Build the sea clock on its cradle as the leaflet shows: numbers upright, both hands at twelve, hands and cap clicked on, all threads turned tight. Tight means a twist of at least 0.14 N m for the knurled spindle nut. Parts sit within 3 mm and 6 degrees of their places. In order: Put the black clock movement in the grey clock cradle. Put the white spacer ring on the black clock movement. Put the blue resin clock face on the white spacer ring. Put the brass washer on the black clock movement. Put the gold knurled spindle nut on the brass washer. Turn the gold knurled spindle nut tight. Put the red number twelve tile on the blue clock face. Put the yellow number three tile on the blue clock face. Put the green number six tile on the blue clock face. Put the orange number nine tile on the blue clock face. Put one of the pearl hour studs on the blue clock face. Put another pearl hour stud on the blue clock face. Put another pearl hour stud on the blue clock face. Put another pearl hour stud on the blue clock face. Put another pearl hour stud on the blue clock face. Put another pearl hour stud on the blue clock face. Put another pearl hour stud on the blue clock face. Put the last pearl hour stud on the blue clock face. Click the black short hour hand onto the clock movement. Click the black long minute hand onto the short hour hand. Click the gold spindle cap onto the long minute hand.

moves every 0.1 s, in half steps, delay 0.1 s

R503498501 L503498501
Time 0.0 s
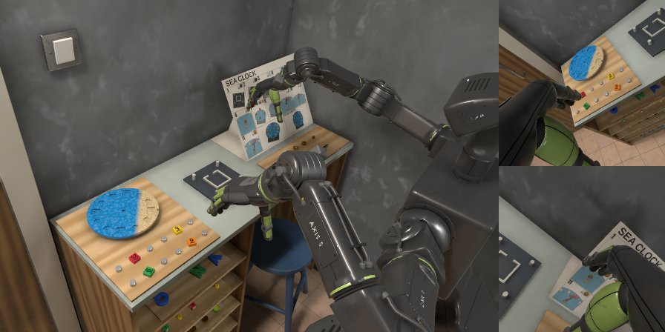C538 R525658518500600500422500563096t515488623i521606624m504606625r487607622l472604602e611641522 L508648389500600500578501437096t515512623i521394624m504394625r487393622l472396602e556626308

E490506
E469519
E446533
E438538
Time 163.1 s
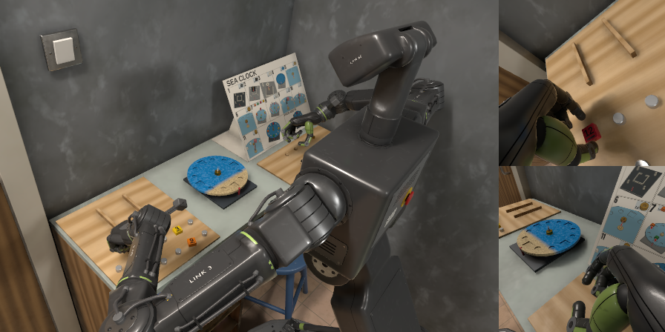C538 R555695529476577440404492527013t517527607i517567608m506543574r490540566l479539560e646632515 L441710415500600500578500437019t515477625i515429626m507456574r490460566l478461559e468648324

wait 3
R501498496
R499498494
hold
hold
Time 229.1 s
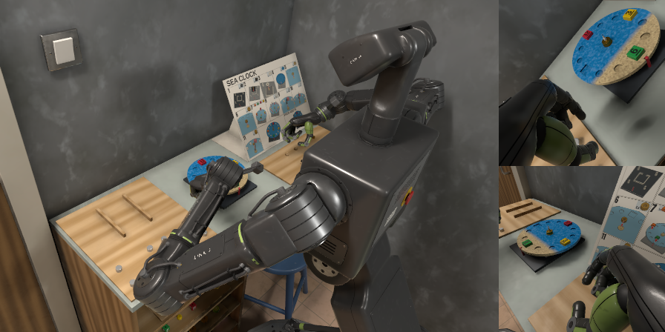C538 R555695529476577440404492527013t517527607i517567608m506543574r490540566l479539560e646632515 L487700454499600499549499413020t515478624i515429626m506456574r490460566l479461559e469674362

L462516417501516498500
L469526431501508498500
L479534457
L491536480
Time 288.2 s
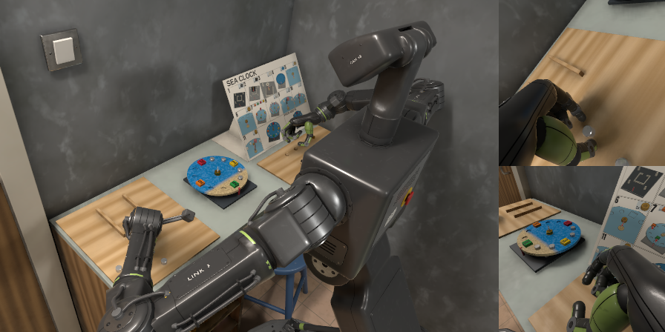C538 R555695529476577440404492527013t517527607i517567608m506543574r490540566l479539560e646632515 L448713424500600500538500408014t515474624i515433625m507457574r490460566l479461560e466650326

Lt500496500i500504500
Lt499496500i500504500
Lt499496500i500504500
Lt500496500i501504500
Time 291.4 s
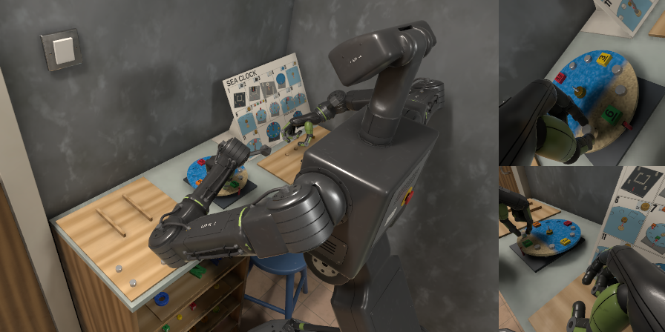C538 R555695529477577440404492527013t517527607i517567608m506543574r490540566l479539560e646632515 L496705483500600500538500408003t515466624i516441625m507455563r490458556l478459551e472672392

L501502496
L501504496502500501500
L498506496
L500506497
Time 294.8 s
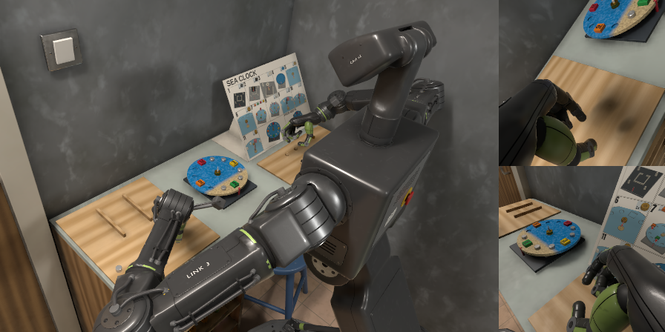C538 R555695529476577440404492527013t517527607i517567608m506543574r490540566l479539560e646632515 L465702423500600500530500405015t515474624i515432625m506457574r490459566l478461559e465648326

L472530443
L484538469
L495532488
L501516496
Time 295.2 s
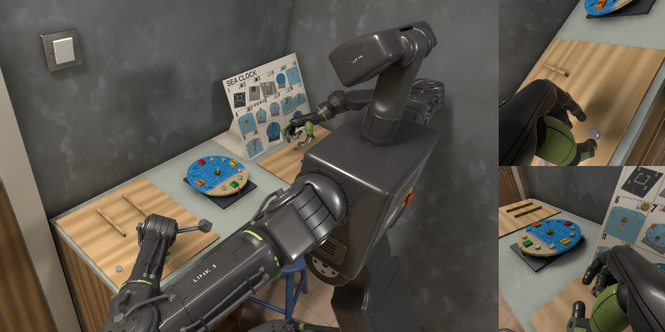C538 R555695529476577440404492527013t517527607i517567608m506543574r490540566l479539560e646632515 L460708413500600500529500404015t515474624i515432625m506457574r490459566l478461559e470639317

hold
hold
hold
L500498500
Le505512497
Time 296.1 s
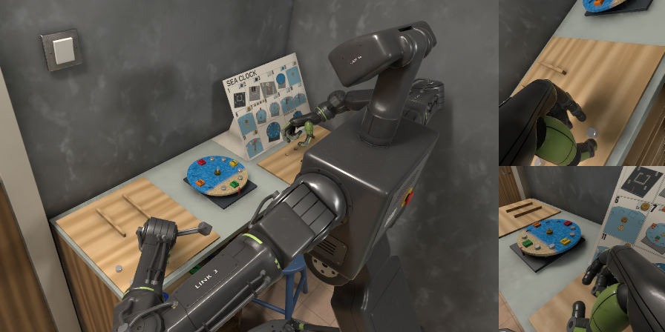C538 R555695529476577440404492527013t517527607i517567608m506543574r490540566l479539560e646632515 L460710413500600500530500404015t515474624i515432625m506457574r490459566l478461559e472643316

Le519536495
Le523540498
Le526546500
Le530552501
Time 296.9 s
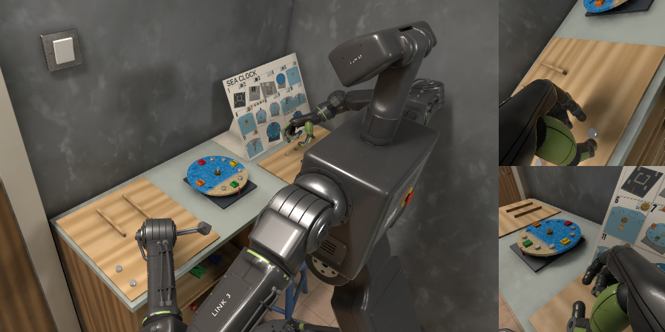C538 R555695529476577440404492527013t517527607i517567608m506543574r490540566l479539560e646632515 L460710413501600500530500405015t515474624i515432625m506457574r490459566l478461559e483663316

Le547568528
Le532546521
hold
hold
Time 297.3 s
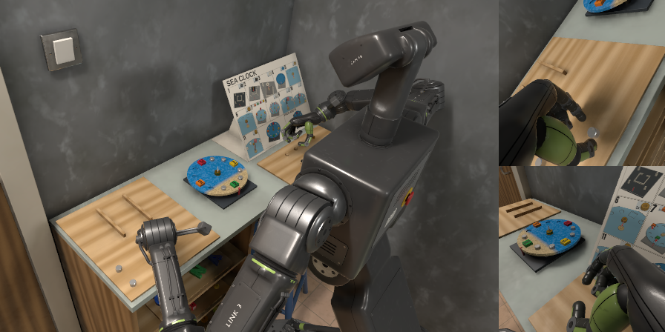C538 R555695529476577440404492527013t517527607i517567608m506543574r490540566l479539560e646632515 L460710413501600500530500404015t515474624i515432625m506457574r490459566l478461559e492676321

L498498499
hold
L498500499
L500508500500500503500
L500514500
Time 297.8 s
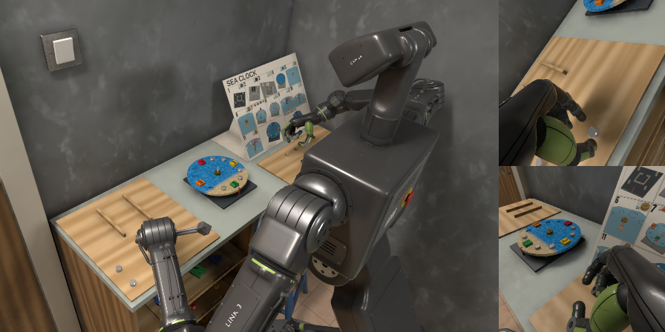C538 R555695529476577440404492527013t517527607i517567608m506543574r490540566l479539560e646632515 L460710413500600500530500404015t515474624i515432625m506457574r490459566l478461559e492677321

L500516500
L500516497
L500510497
hold
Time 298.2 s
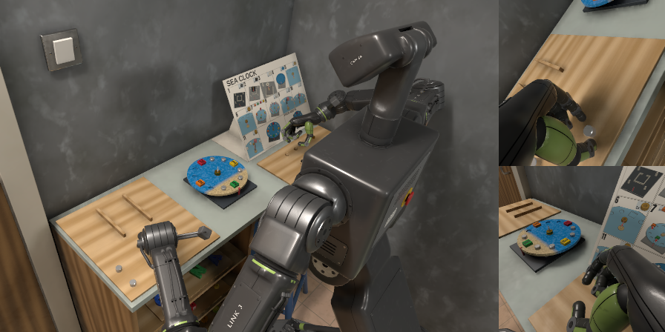C538 R555695529476577440404492527013t517527607i517567608m506543574r490540566l479539560e646632515 L460713413499600500529500404015t515474624i515432625m506457574r490459566l478461559e494678321

hold
Lt500496500i500504500
hold
Li500504500
Lt500497500i500504500
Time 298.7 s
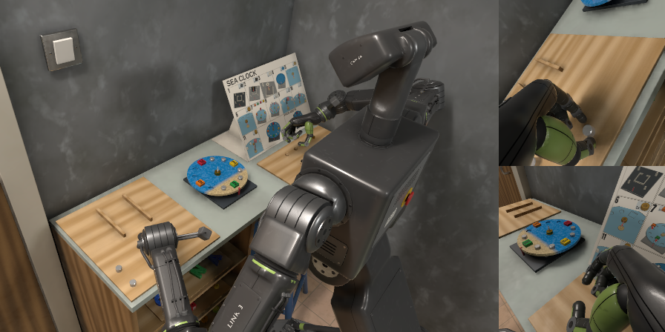C538 R555695529476577440404492527013t517527607i517567608m506543574r490540566l479539560e646632515 L460714413499600500529500404010t515471624i515435625m506457574r490459566l478461559e494678321

Li500504500
Lt500497500i500504500
Lt500497500i501504500
Lt500497500i501505500
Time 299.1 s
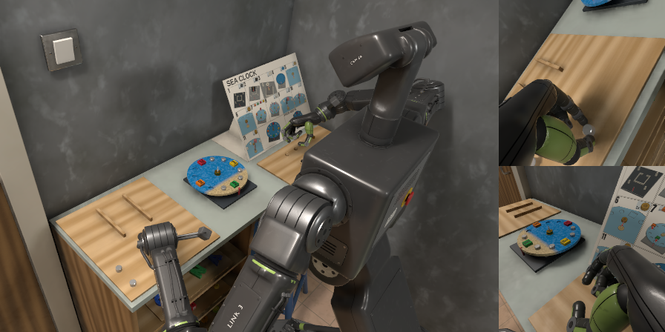C538 R555695529476577440404492527013t517527607i517567608m506543574r490540566l479539560e646632515 L460714413499600500529500404005t515468624i515439625m506457574r490459566l478461559e494678321

Lt500499499i500503499
Lt501494498i501506497m500500498r500500498l501500498
Lt501489497i501510496m500500497r500500497
Lt501489497m500500497l501500497
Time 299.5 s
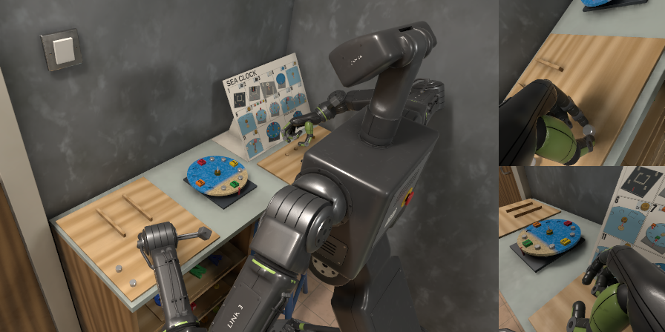C538 R555695529476577440404492527013t517527607i517567608m506543574r490540566l479539560e646632515 L460714413499600500529500404004t515468624i516441625m506457574r490459566l479461559e494678321

L501496498m500500497r500500497
L501478498t501490497i502510497m500500497r500500497l501500497
L500456503t501489497m500500497
L507444524m500500497r500500497l500500498
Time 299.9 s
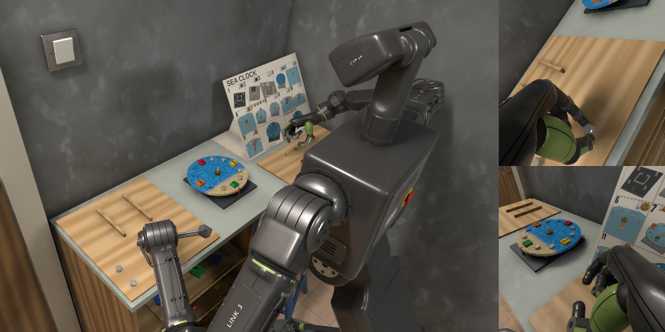C538 R555695529476577440404492527013t517527607i517567608m506543574r490540566l479539560e646632515 L460710413499600500530500404003t515467624i516441625m507456570r490460561l479461555e493677321

L516444547500504500500m500500497l500500498
L527464571500506500500i501511496m500500497r500499497l500500498
L533484589500506500500m500500497l500499498
L535492596501508498500e482540607
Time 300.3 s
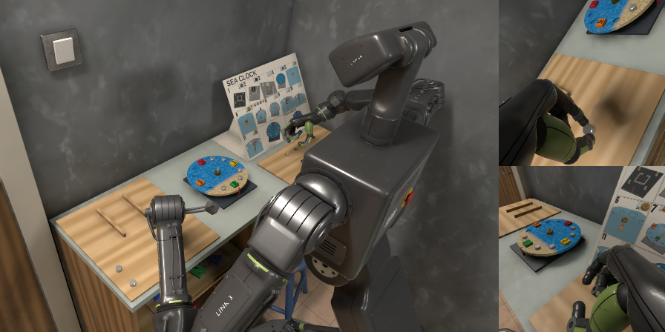C538 R555695529476577440404492527013t517527607i517567608m506543574r490540566l479539560e646632515 L464701425499600500527500404003t515467624i516441625m507456566r490459558l479461553e486679331

L535494596501508498500m500499498r500499498l500499499
L536494594500508500500
L535494593502508501500
L535494593502506501500m500499499r499499499l500499499
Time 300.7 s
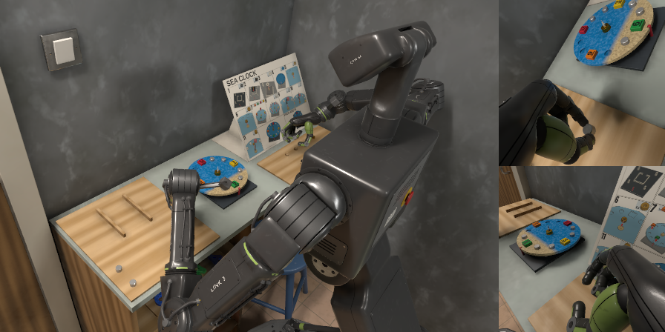C538 R555695529477577440404492527013t517527607i517567608m506543574r490540566l479539560e646632515 L472700447500600499521499402003t515467624i516441625m507455564r490458556l478460551e482686354

L535494593500506500500
L536494594501508498500
L535496593503508500500
L531498585502506501500
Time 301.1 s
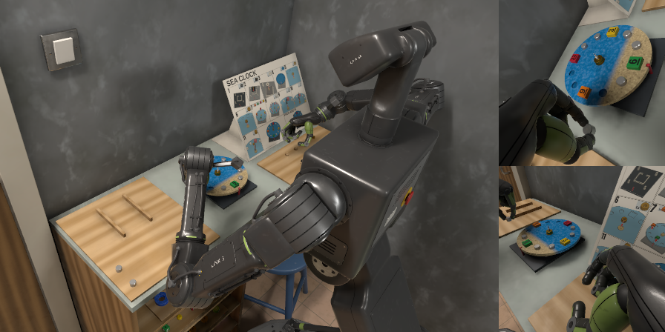C538 R555695529476577440404492527013t517527607i517567608m506543574r490540566l479539560e646632515 L480700468500600499515499401004t515467624i516441625m507454563r490458556l478459551e483687375

L528504572e497482560
L519518546503502500500e494486529
L508528522e495494506
L503522505e497498497
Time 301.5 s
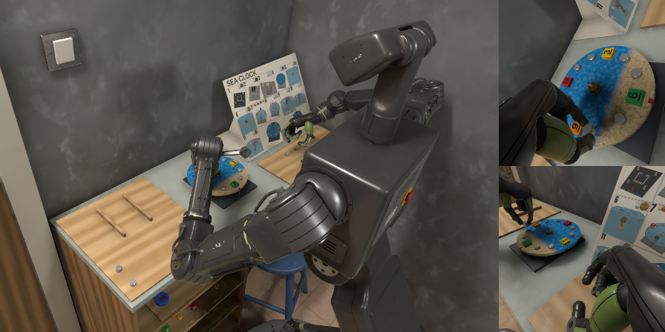C538 R555695529476577440404492527013t517527607i517567608m506543574r490540566l479539560e646632515 L485703482499600499513499401004t515467624i516441625m507454563r489458556l478459551e483684389

hold
hold
hold
L503500497498500499500
L502504494497500500500
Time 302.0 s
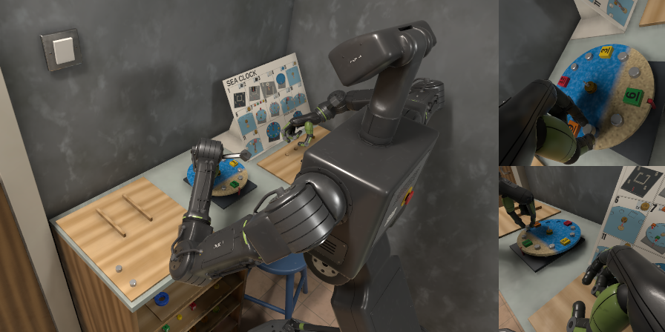C538 R555695529476577440404492527013t517527607i517567608m506543574r490540566l479539560e646632515 L485705483499600500513500401004t515467624i516441625m507454563r489458556l478459551e483684388

L501506496
L501506496
L500504497
L500504497
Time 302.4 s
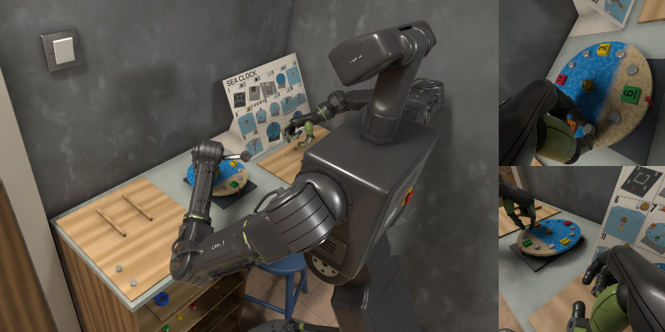C538 R555695529476577440404492527013t517527607i517567608m506543574r490540566l479539560e646632515 L486706482499600499513499401004t515467624i516441625m507454563r489458556l478459551e483684388

hold
hold
Lt501491498i501508498
Lt500497499i500503499
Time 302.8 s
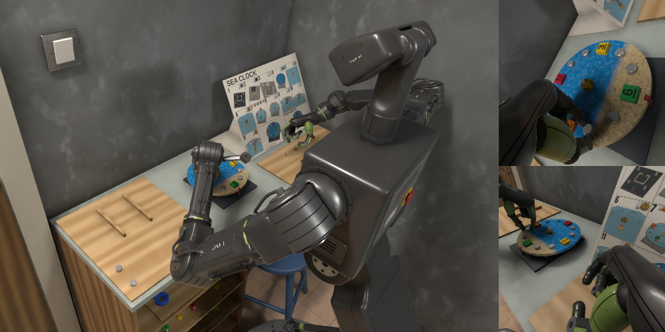C538 R555695529476577440404492527013t517527607i517567608m506543574r490540566l479539560e646632515 L486707482499600499513499401004t515467624i516441625m507454563r489458556l478459551e483684388

Lt500501500i500499500
L501498498t500503500i500497500
Lt500505500i500495500
Lt500506500i499492500m500502504r500500503l500501503
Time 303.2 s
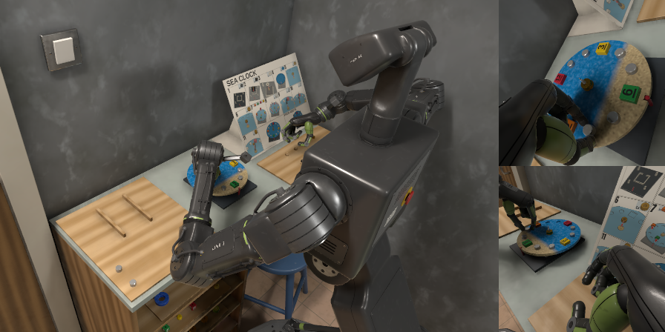C538 R555695529476577440404492527013t517527607i517567608m506543574r490540566l479539560e646632515 L486707482499600499513499401007t515469624i516439625m507454563r489458556l478459551e483685388

L500498497t500504500i499492500m500501504r500501503
Li499493500m500500505r500502507l501502506
Li500495500m500500503r500500504l501501503
Li500497501m500502505r500500503
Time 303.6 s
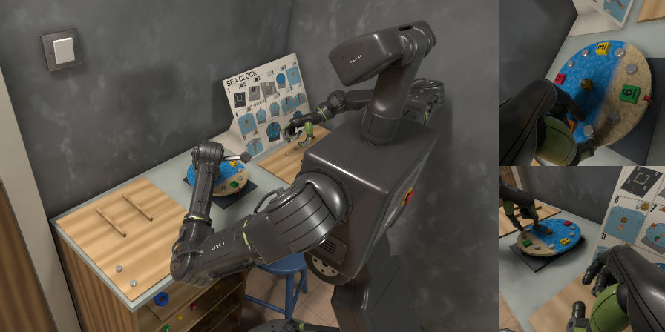C538 R555695529476577440404492527013t517527607i517567608m506543574r490540566l479539560e646632515 L486707482499600499513499401016t515474624i515431625m507455568r490459561l478461555e483684388

L500494497i500501500m499502504r500500502l500500502
L498476496i500503500m499500505
L495460491i500503500m500500502r500500502
L480460468500498500500m500499502r500500502l501500502
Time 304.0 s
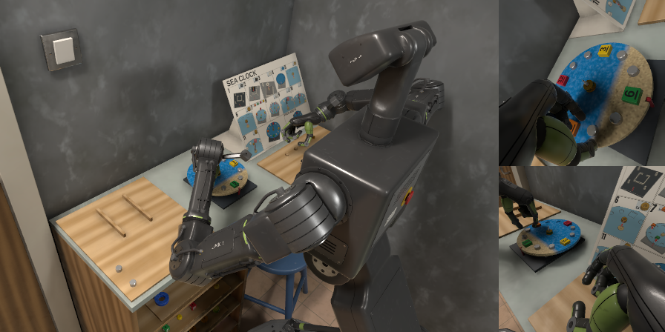C538 R555695529476577440404492527013t517527607i517567608m506543574r490540566l479539560e646632515 L485704482499600499513499401015t515474624i515431625m506457573r490459564l478461558e483684388

L464468442
L451484424500496500500
L446496417500494500500r500501501
L445504416500494500500
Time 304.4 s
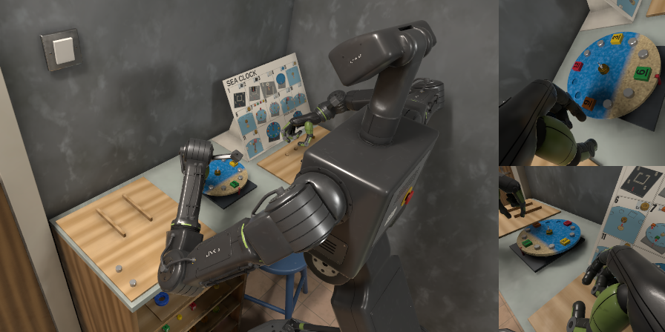C538 R555695529476577440404492527013t517527607i517567608m506543574r490540566l479539560e646632515 L477699470499600499515499401015t515474624i515432625m506457574r490459565l479461559e478683380

L445504416500494500500
L445502416500494500500
L445502416498494499500
L445504416500494497500
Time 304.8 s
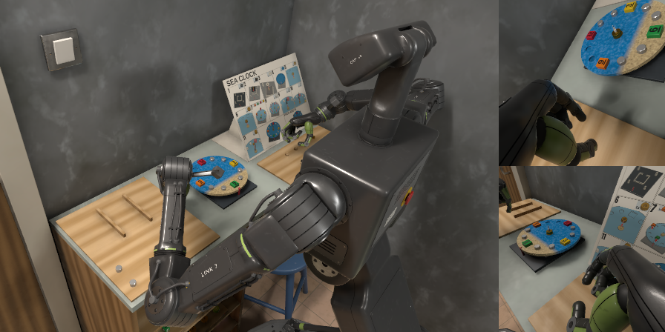C538 R555695529476577440404492527013t517527607i517567608m506543574r490540566l479539560e646632515 L465699452499600499520499402015t515474624i515432625m506457574r490460566l479461559e475681361

L445504416501494498500
L445504416500494500500
L445502416500494500500
L444502417500494500500
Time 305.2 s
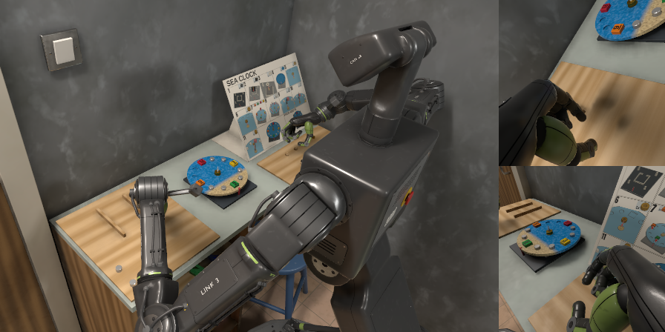C538 R555695529476577440404492527013t517527607i517567608m506543574r490540566l479539560e646632515 L452701434500600500525500403015t515474624i515432625m506457574r490460566l479461559e475676343

L444504417500494500500
L445504416500494500500
L446506417500494500500
L453514428e516474456
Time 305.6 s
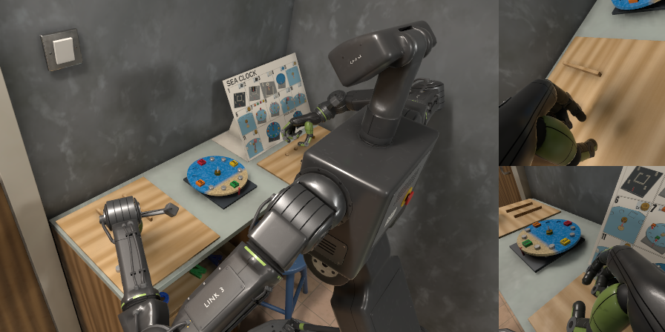C538 R555695529476577440404492527013t517527607i517567608m506543574r490540566l479539560e646632515 L441701418500600500528500404015t515474624i515432625m506457574r490460566l479461559e477667327

L462524443
L478534464
L490536484
L498522496
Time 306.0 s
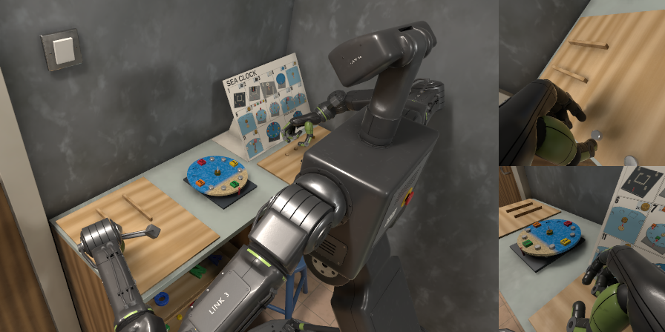C538 R555695529476577440404492527013t517527607i517567608m506543574r490540566l479539560e646632515 L433708405500600500530500405015t515474624i515432625m506457574r490460566l479461559e480663320

L501506498
hold
hold
L500506500
L500514500
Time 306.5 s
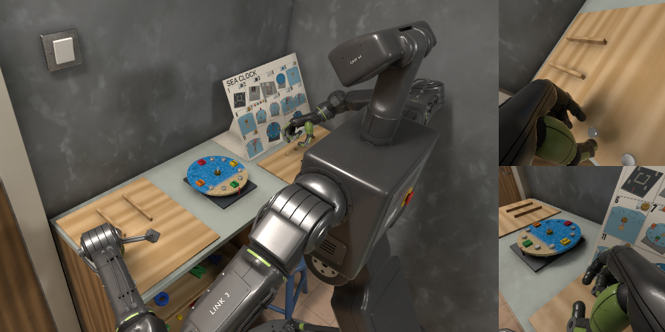C538 R555695529476577440404492527013t517527607i517567608m506543574r490540566l479539560e646632515 L433710405500600500530500405015t515474624i515432625m506457574r490460566l479461559e480664320

L500518500
L501516498
hold
hold
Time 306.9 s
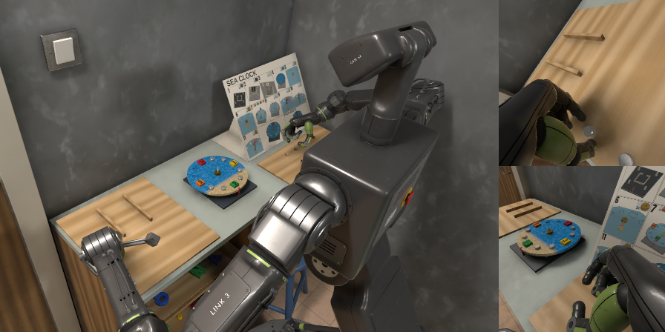C538 R555695529476577440404492527013t517527607i517567608m506543574r490540566l479539560e646632515 L433713405500600500530500405015t515474624i515432625m506457574r490460566l479461559e481666320

hold
Lt500496500i500505500
hold
Lt500496500i500505500
Lt500496500i500505500
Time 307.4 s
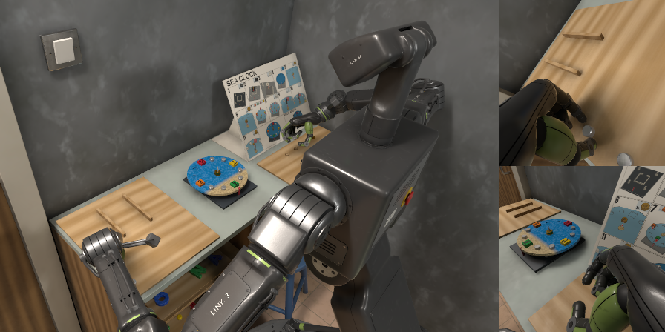C538 R555695529476577440404492527013t517527607i517567608m506543574r490540566l479539560e646632515 L433713405500600500530500405011t515472624i515435625m506457574r490460566l479461559e481666320

Li501505500
Lt500497500i501505500
Li500502500
Lt500496499i500505498r500500499
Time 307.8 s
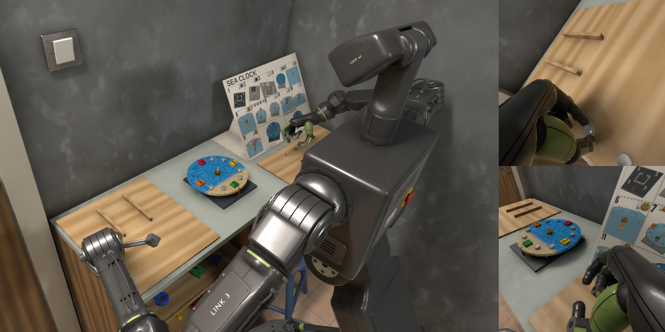C538 R555695529476577440404492527013t517527607i517567608m506543574r490540566l479539560e646632515 L433713405500600500530500405005t515469624i516440626m506456574r490460566l479461559e481666320

Lt500491497i501509496m500500497r500500497l500500498
Lt501487496i502513495
L501488498i502511496m500500497r500500497l501500497
L501466498m500500497r500500497
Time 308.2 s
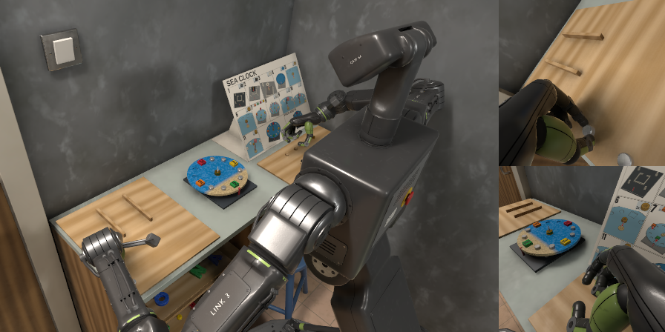C538 R555695529476577440404492527013t517527607i517567608m506543574r490540566l479539560e646632515 L433713405500600500530500405004t515468624i516441625m506456572r490460564l479461558e481666320

L505448512500502500500m500500497l501499498
L516442534500506500500m500500497r500500497l500500498
L526452560500512500500
L535476580500516500500m500500497r500499497l500500498
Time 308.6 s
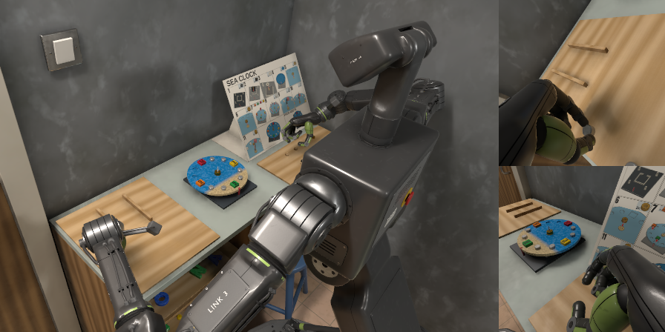C538 R555695529476577440404492527013t517527607i517567608m506543574r490540566l479539560e646632515 L434704409500600500528500404004t515467624i516441625m506456569r490460561l479460555e478664322

L540492593500520500500
L541496595500520500500m500500497r500499498l500499498
L541494595500520500500
L542494594502520501500m500500497r500499498l500499498
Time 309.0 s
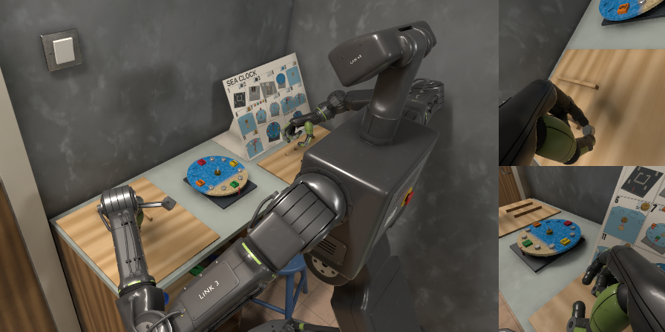C538 R555695529477577440404492527013t517527607i517567608m506543574r490540566l479539560e646632515 L442701428500600499514499401004t515467624i516441625m506456566r490459558l478460553e472670337

L543494592502522501500
L543496592502522501500
L542496594500520500500t502488496m500499499r500498499l500499499
L542496594501520498500
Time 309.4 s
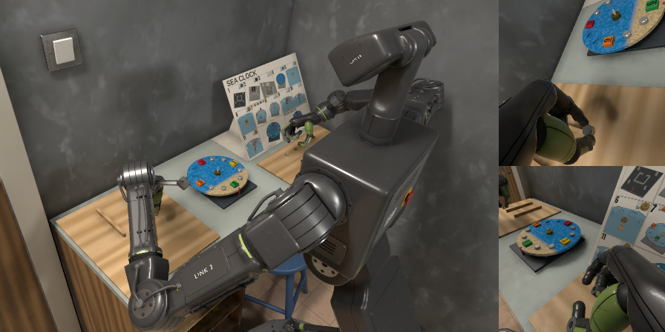C538 R555695529477577440404492527013t517527607i517567608m506543574r490540566l479539560e646632515 L452700450500600499498499400004t515467624i516441625m506456563r490458556l478459551e469674357

L542494594503520500500
L540494593502520501500
L540494593502520501500
L540496593502520501500
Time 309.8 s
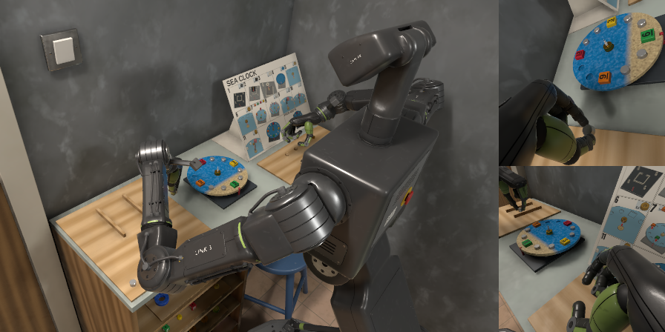C538 R555695529477577440404492527013t517527607i517567608m506543574r490540566l479539560e646632515 L461700471500600499483499401004t516467624i516441625m507455562r490457556l478458550e469674378

L539498589503518500500
L535500580501512498500
L529510560
L518524535
